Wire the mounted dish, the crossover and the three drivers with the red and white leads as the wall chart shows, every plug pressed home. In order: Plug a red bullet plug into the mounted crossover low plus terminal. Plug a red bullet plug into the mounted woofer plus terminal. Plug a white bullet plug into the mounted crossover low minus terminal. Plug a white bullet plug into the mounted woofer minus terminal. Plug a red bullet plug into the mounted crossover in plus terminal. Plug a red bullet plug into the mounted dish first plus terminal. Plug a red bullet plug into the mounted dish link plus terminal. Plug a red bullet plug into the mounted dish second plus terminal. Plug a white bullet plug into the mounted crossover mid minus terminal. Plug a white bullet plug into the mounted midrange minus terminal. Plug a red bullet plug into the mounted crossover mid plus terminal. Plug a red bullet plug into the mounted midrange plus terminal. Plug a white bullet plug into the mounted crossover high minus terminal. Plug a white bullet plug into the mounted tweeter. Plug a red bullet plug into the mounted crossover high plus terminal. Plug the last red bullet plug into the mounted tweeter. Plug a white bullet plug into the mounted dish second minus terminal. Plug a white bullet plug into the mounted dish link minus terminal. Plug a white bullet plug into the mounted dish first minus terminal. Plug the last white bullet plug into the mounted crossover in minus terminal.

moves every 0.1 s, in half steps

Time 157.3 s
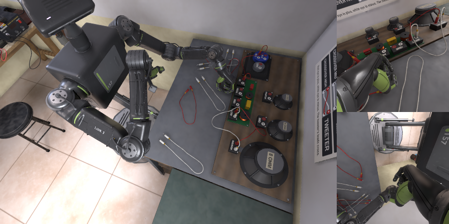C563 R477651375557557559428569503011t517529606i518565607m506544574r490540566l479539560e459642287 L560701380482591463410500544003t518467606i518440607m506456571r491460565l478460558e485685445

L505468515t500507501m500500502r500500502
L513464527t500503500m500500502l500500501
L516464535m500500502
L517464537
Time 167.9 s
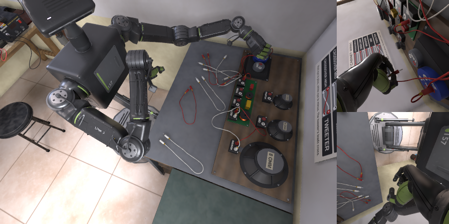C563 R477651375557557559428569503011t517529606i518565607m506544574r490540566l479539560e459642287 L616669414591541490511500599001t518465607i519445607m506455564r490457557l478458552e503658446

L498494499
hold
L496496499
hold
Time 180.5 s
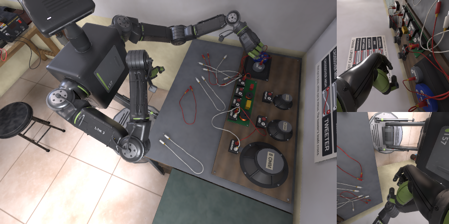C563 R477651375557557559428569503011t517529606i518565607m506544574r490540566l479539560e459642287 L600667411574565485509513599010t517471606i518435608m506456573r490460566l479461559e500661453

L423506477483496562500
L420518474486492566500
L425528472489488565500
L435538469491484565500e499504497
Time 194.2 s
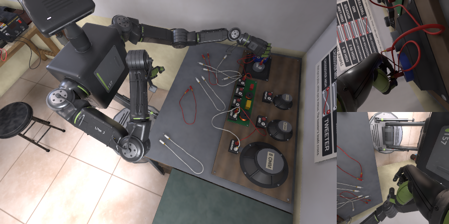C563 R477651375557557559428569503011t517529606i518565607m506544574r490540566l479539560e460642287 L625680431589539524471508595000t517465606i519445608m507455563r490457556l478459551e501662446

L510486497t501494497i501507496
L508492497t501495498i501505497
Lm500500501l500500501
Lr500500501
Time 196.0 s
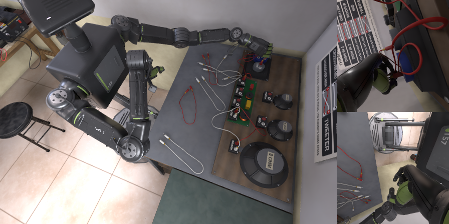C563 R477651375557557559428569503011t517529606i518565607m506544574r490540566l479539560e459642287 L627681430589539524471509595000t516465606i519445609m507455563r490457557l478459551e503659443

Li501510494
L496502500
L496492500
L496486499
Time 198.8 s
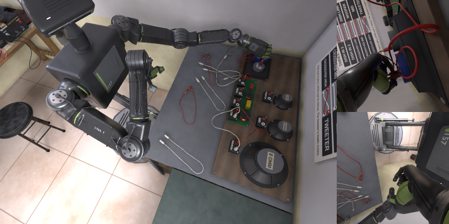C563 R477651375557557559428569503011t517529606i518565607m506544574r490540566l479539560e460642287 L626683430589539524471508595000t516464606i519445609m507455564r490457556l478459552e502661444

L493518497
L496518499
L499522497
L499524497
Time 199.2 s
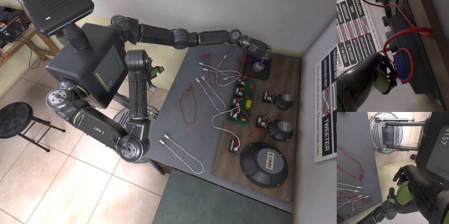C563 R477650375557557559428569503011t517529606i518565607m506544574r490540566l479539560e460642287 L626684430589538524471509595000t514464606i519445609m507455563r490457556l479459551e503660443

L495526496
L491526496
L492528499
L495524502
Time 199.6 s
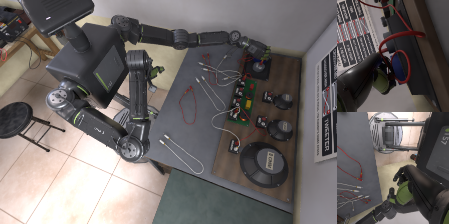C563 R477651375557557559428569503011t517529606i518565607m506544574r490540566l479539560e459642287 L626685430589538524471509595000t513464606i519445609m507455563r490457556l479459551e502661442

L496522500
L498524499
hold
L496524499
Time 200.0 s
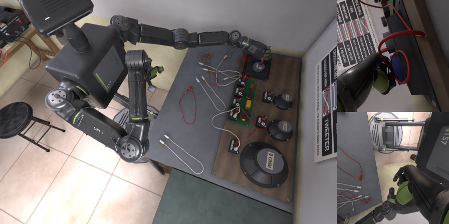C563 R477650375557557559428569503011t517529606i518565607m506544574r490540566l479539560e459642287 L626685430589538524471509595000t513464606i519445609m507455563r490457556l479459551e503660441

hold
L496524499
R503500499501502503500 L496522499
R510506502503510508500 L496508499t506487493i503513491m500500502r500501502l500500501
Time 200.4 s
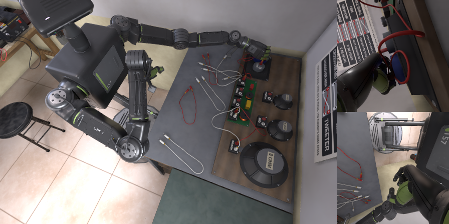C563 R477651375557558559427568504011t517529606i518565607m506544574r490540566l479539560e459642287 L626685430589538524471509595000t513464606i519445609m507455563r490457556l479459551e503660441

R519512506507522516500 L496496499t505496498i501503496m500501506r500503504l501501503
R530518512512536524500 L496494499t504503501i499495499m500501510r500502508l501502507
R535522514514546529500 L496492499i499494499r500501507l500501505
R537526515514550534500 L496480499t503503501i499494500
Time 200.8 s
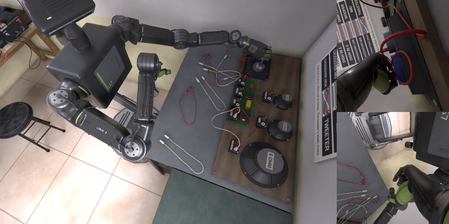C563 R485656377560565547420552530011t517529606i518565607m506544574r490540566l479539560e460646289 L626685430589540524471508595003t517466606i518440608m507457572r490460564l479460557e502661443

R540526514516550535500 L496466499t502502500i500497500m500500502r500500502l500500502
R543526515516550535500 L494462498t501502500i500499500
R545526516517550533500 L493464497t499500500i500501500e497494518
R547526517517550533500 L486464497l500500501
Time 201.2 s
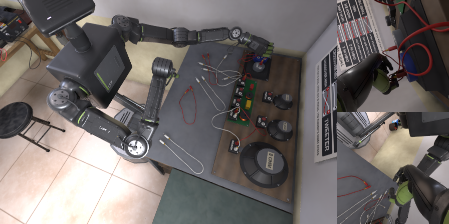C563 R494662380557576533428526564011t517529606i518565607m506544574r490540566l479539560e460651292 L625678430589539524471508595005t518468606i518439608m507457574r490460566l479460559e502661446

R548528515516550535500 L480464496
R546526514516550535500 L470472490
R548526515517550533500 L464472488496502500500t500499500
R548526515517550533500 L457462483483508515500
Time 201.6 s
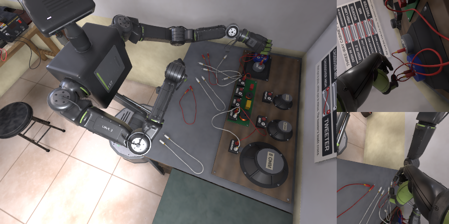C563 R505669384545586523454501589011t517529606i518565607m506544574r490540566l479539560e460656296 L619673428588541522472510595004t517467607i518439608m507457574r490460566l479460559e498664453

R548528515516552535500 L449450477470512531500
R547526512515550532500 L429450467468516541500
R545526512515550532500 L411464458475520546500
R543526511517550533500 L398478459485522548500
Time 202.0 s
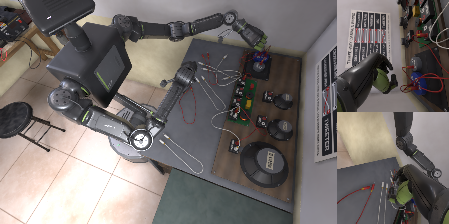C563 R515676387529594518492483598011t517529606i518565607m506544574r490540566l479539560e460660301 L603665420573568501479521595004t517467607i518439608m507457574r490460566l479460559e497662459

R543526511516552535500 L392492469492522551500
R541526510516550535500 L390506488498518553500
R537526509515550532500 L391514508504516555500
R536526508515552532500e504502512 L394520528507512557500
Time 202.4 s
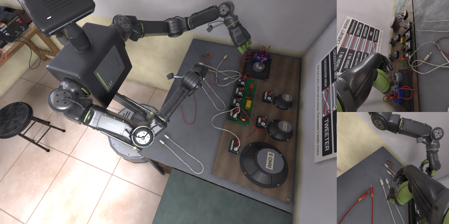C563 R523682389511597521534476591011t517529606i518565607m506544574r490540566l479539560e460664307 L579668419542590494484514598004t517467607i518439608m507457574r490460566l479460559e494660466

R534524507515550532500e507488503 L401520538506506554500
R531524504516550535500e509482499 L422514529504502545500
R524524503516552535500e506488502 L445504514501500530500
R521524502516552535500e504488500 L471500503
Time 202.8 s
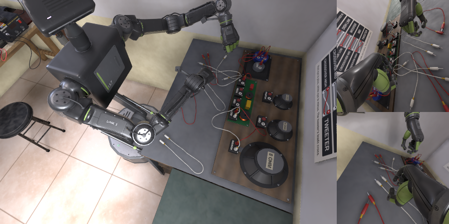C563 R529688391496595531570481569011t517529606i518565607m506544574r490540566l479539560e462661307 L564671425516599496482507598004t517467607i518439608m507457574r490460566l479460559e492658471

R516522502515548532500e504492501 L489498500500500506500
R513516501512538524500e504492501
R506508500508526516500e505486498
R501502498503512508500 L498496499
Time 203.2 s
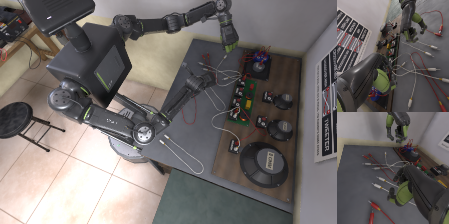C563 R531691392489591540587490548011t517529606i518565607m506544574r490540566l479539560e463659306 L563671425515599496482507598004t517467607i518439608m507457574r490460566l479460559e492658472

R499500497501504503500
hold
hold
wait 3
R487516521500520504500e501502507
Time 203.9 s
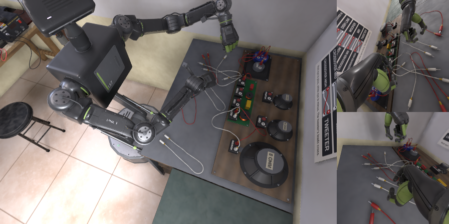C563 R531691391489591540588490547011t517529606i518565607m506544574r490540566l479539560e463659306 L563671425515599496482507598004t517467607i518439608m507457574r490460566l479460559e492658471

R477536540499540508500e505498515
R472542549499548508500e507496525
R472540547500546506500e507504535
R481538531499528504500
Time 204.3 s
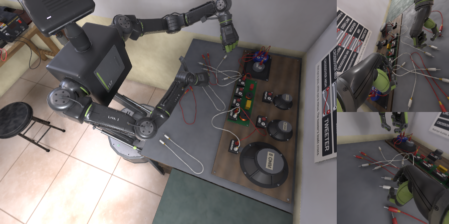C563 R527700401496591541598496518011t517529606i518565607m506544574r490540566l479539560e464659311 L563671425515599496482507598004t517467607i518439608m507457574r490460566l479460559e492658471

R490534515500510500500
R497528503
R497522501t500505500i500495500
R498514499
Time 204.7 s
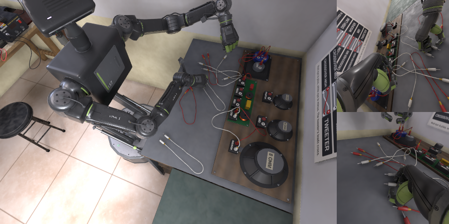C563 R526706403498591542599496513009t517530606i518564608m506544574r490540566l479539560e463662313 L563671425515599496482507598004t517467607i518439608m507457574r490460566l479460559e492658471

R496514499t500504501i500495500
R499512497i501495500
Ri501495500
Rt499501502i500495500
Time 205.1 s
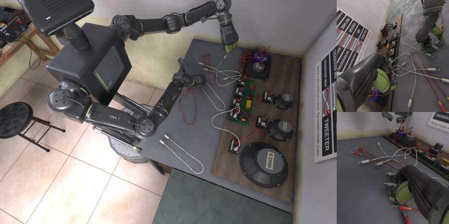C563 R526706403498591542599496514002t519534605i519558608m506544574r490540566l479539560e462663313 L563671425515599496482507598004t517467607i518439608m507457574r490460566l479460559e492658471

Rt499498501i500499499
Rt499502500i500497498m500500498r500501499l500501499
Rt500505498i501495496m500500497r500500497l501500497
Rt499506498i501494497m500500497l501501497
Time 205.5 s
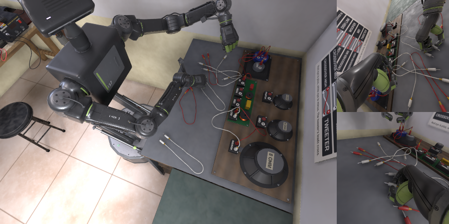C563 R526707403498591542599496514000t519535604i519556607m507544572r490540564l479539558e463663313 L563671425515599496482507598004t517467607i518439608m507457574r490460566l479460559e492658471

Rt499507498i501493497m500500497r500500497
Rt499506499i501493498m500500497r500500497l501500498
R499498497501498498500m500500497l500500498
R502474494504490491500t499506498m500500497r500500497l500500498
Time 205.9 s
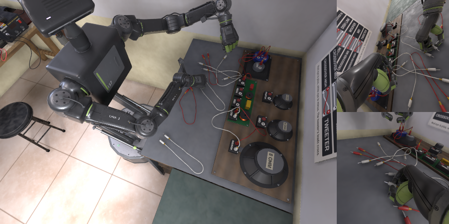C563 R526706403498591542599495514000t519535605i519556607m507544568r490540561l479540555e462663313 L563671425515599496482507598004t517467607i518439608m507457574r490460566l479460559e492658471

R505436493505482483500t499508497i501492497m500500497l500500498
R505392493502476473500t500506498i501494498m500500497r500501497l500501498e515440463
R505370493496472468500t500504499i501497499m500500497l500501498e522414466
R511364489487474467500t500504498m500501498e521404474
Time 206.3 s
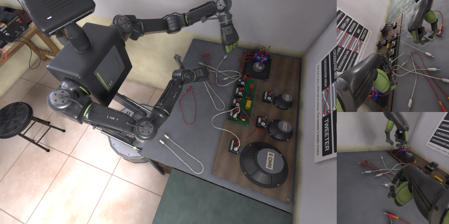C563 R528687402508590542593478530000t518535606i519555608m507544564r490541558l479541553e465652306 L563671425515599496482507598004t517467607i518439608m507457574r490460566l479460559e492658471

R519368484479476466500r499502499l500501499
R530376473470476462500
R541394463464476460500m500500501
R550420451459480458500
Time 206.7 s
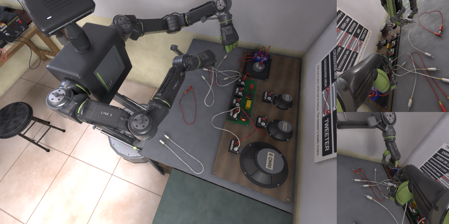C563 R536662396527593527577463552000t518535606i519556608m507545564r490542557l478542552e467632303 L563671425515599496482507598004t517467607i518439608m507457574r490460566l479460559e492658472

R558450442454484458500t500505497i500496498e496436494
R564480431451486461500t500506497i500495497m500500499e495452496
R569504424450490463500t501507497i501494497r500501499e498478499
R573528420450494463500t500508496e501498503
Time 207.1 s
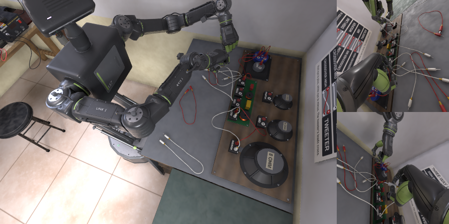C563 R551656381552586499559465572000t518535606i519556608m507545563r490543557l478542552e467622302 L563671425515599496482507598004t517467607i518439608m507457574r490460566l479460559e492658471

R574546418448496464500t501509495i502493496l500500499
R573562420447500466500i501492496
R568568428446506469500
R560572438445510471500e510576539 Le501502498
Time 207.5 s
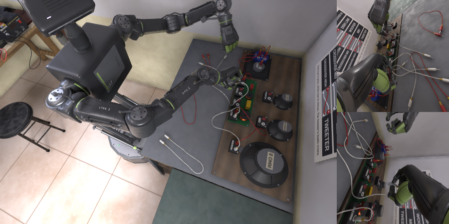C563 R568668363570564469553483583000t518535606i519555608m507545563r490543556l478542551e468627305 L563671425515599496482507598004t517467607i518439608m507457574r490460566l479460559e492658472

R545562452450512475500e507588542
R525542471464514483500e503572540
R510518487478510489500e501546530
R500506496490506494500t500508496i501494497e501530520
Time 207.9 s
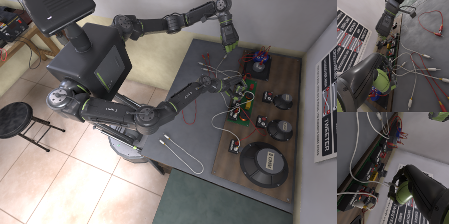C563 R575677355574543448558499582000t519535606i519555608m507545563r490543556l478542551e469641312 L563671425515599496482507598004t517467607i518439608m507457574r490460566l479460559e492658471

R497502497t500505497i501496498m500501499
Rt500504498i500497499
Rm500500501r500500501l501500501
R498498499
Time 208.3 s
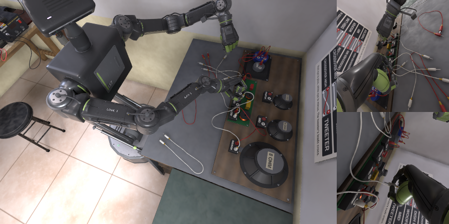C563 R575678355574541447559500581000t518535606i518556608m507545563r490543556l478542551e469643312 L563671425515599496482507598004t517467607i518439608m507457574r490460566l479460559e492658471

R498498499498500499500
hold
hold
hold
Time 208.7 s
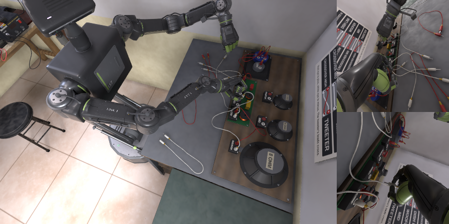C563 R575678355574540446559500581000t518535606i518556609m507545564r490543557l478542552e469643312 L563671425515599496482507598004t517467607i518439608m507457574r490460566l479460559e492658471

R494512500501500496500
R491526501501500492500
R492538499i501496498
R494538498
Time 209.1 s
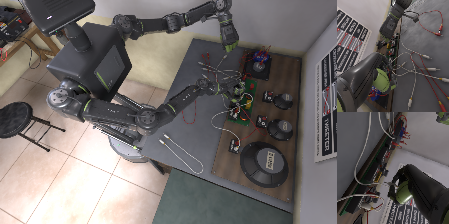C563 R575683355575538447558498581000t518535606i518556609m507545564r490543557l478542552e468648312 L563671425515599496482507598004t517467607i518439608m507457574r490460566l479460559e492658471

R496532499
R496522500i500497498
R498512499
R498510499
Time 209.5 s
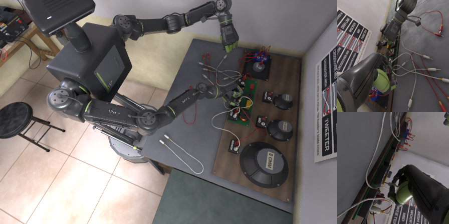C563 R574688355575538446559498581000t518535606i518556608m507545564r490543557l478542552e467651314 L563671425515599496482507598004t517467607i518439608m507457574r490460566l479460559e492658471

R498510499
R496508500
R496504499
hold
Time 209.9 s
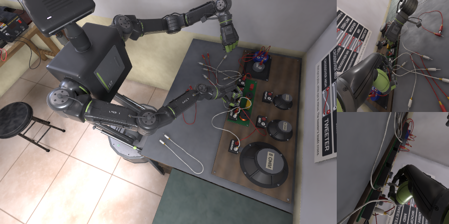C563 R574690355576538447558498581000t518535606i518556608m507545564r490543557l478542552e467653314 L563671425515599496482507598004t517467607i518439608m507457574r490460566l479460559e492658471

hold
hold
hold
Rt501505497i501495498
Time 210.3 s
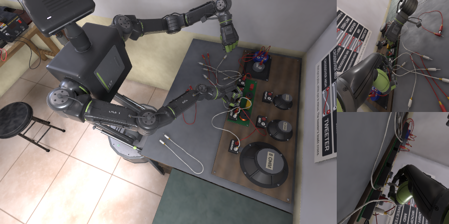C563 R574691355575538447558498581000t518535606i518556608m507545564r490543557l478542552e467653314 L563671425515599496482507598004t517467607i518439608m507457574r490460566l479460559e492658471

R498500499t501508496i501493497
R499504497t502513493i502488494
R498510499t502517490i503485491
R496514500t503517489i503484490m500500499r500500499
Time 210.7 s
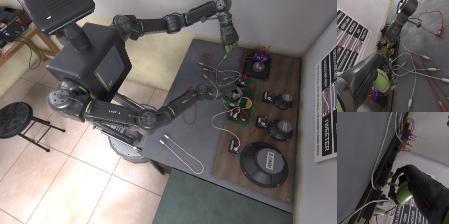C563 R575691355576538447558498581000t518536605i521556609m507545564r490543557l478542552e467653315 L563671425515599496482507598004t517467607i518439608m507457574r490460566l479460559e492658471

R494516500t503518489i501482488
R496518499i503483489l500500499
R499520497
R499522497
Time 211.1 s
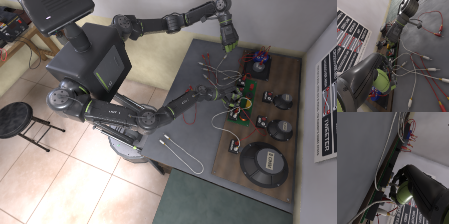C563 R574693355576538446558498581000t515537605i518556609m507545563r490543556l478542551e466654316 L563671425515599496482507598004t517467607i518439608m507457574r490460566l479460559e492658471

R499524497
R496524499
R494524500
R495522502t505516491i504482488
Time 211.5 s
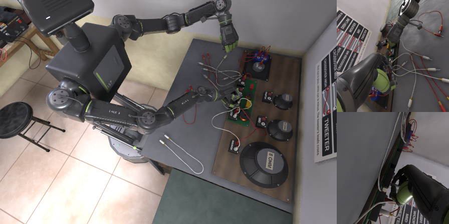C563 R574694355576537447558498581000t514537605i518556609m507545563r490543556l478542551e466655316 L563671425515599496482507598004t517467607i518439608m507457574r490460566l479460559e492658471

R497522503
R497518501
R498518499
hold
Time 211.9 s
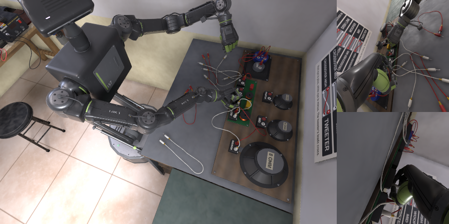C563 R574695355576537446558498581000t514536606i519555609m507545563r490543556l478542551e466656317 L563671425515599496482507598004t517467607i518439608m507457574r490460566l479460559e492658471

hold
R501500498500500500500
hold
hold
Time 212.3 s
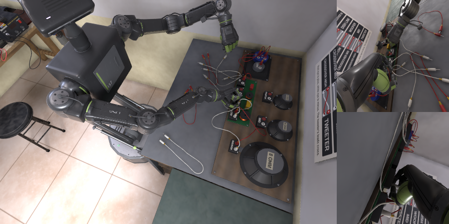C563 R575695355576538446558498581000t515536606i519555608m507545563r490543556l478542551e466656317 L563671425515599496482507598004t517467607i518439608m507457574r490460566l479460559e492658471

hold
R498496499
hold
R498498499
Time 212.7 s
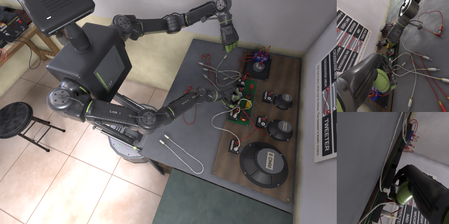C563 R575695355576538446558498581000t516536606i519555608m507545563r490543556l478542551e466656316 L563671425515599496482507598004t517467607i518439608m507457574r490460566l479460559e492658471

hold
hold
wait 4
Rt502512494i502489493 L488498476492492503500
Rt501503499i501497499 L479498451484484508500
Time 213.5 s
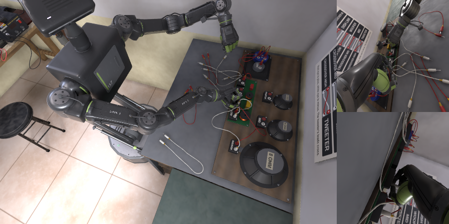C563 R575695355576537446558498581000t516536606i520555608m507545563r490543556l478542551e466656316 L562671423514599494480509598004t517467607i518439608m507457574r490460566l479460559e491659471

R498498499t500498500i500501500 L467498422477476514500
Rt499496500i498503499 L461496404472470517500
Rt500494501i499508500m500500501r500500501l500500501 L456498396468468520500
Rt501492500i498511499m500499505r500497503l500499504 L454498395467466519500
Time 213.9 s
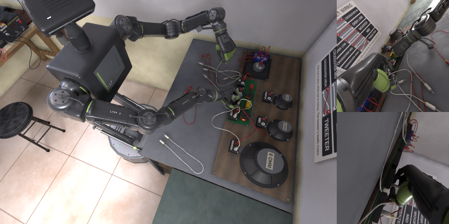C563 R575695355576538446559498581006t515531606i519559608m507545563r490543556l478542551e466656316 L555671404505597477459523588004t517467607i518439608m507457574r490460566l479460559e488667469

Rt502496500i498510499m500498507r500498506l501497504 L455498398467466519500
Rt501500500m500499507r500500505l500499504 L456498400468468520500
Rt501502500i499500500m500500506r500500503l500500503 L454500400468470520500
Ri500497500r500500502l500500503 L454500400468470520500
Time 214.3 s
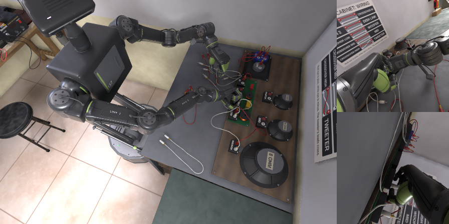C563 R575695355576537446558498581013t517528606i517568607m507543572r490541562l478540556e466656316 L546671382499590456436534569004t517467607i518439608m507457574r490460566l479460559e484677463

Rr500500502 L454500400468468520500
Rm499500501r500500502l501500502 L466498424475476514500
Rr500500502 L481496462487488506500
Rl501500501
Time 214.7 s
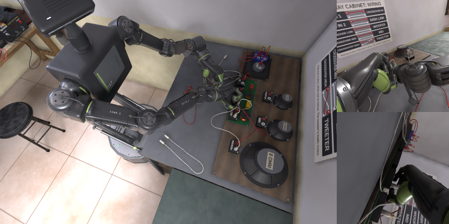C563 R575695355576537446559498581011t517529606i518565607m506543574r490541565l479540559e466656316 L539671366500581441422537551004t517467607i518439608m507457574r490460566l479460559e481686454

Rr500499501
Rr500499501
hold
hold
R497496497 L498500499
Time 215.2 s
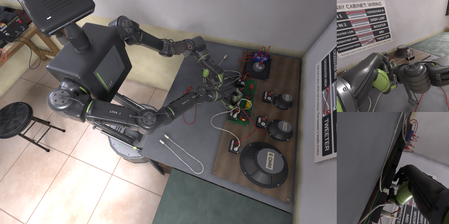C563 R575695355576537446558498581011t517529606i518565607m506543574r490540566l479539559e466656317 L539671366500581441422537551004t517467607i518439608m507457574r490460566l479460559e480686454

hold
hold
hold
R496508499t500502500i500499500 L504474517
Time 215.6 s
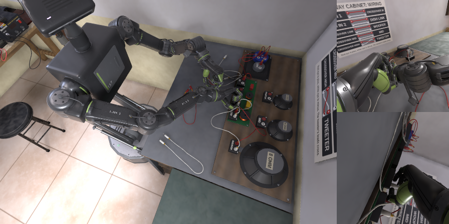C563 R575695355576537446558498581010t517529606i518565607m506543574r490540566l479539559e466656316 L539671366499581441422537551004t517467607i518439608m507457574r490460566l479460559e480686454

R496516500t501507498i501494498m500500498r500501498l500500499 L512450535
R496514500502500501500t501502500i500498500m500500501r500501500l500499500 L517438544
R495510502t503508497i502492497m500500499r500500498l500500499 L517444539
R484500508t503513494i503486493m500500497r500500497l500500497 L510464523
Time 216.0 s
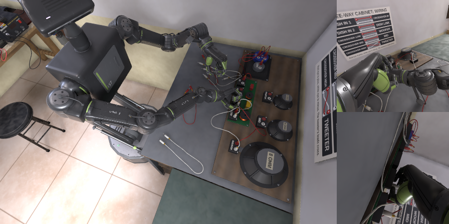C563 R574696355576537446559497581003t516535604i518562607m506543573r490540564l479539558e466657317 L543659375500581441422537551004t517467607i518439608m507457574r490460566l479460559e485680458

R474488516t503515493i503484491l501500497 L501486507
R471472518i502489495m500500497r500500497l501501497 L498496499
R472452510504502501500t499492505i498507506m500500502r500500502l500500502 Le500504494
R458436496524508510500i498508505m500501503r500500502l500499503
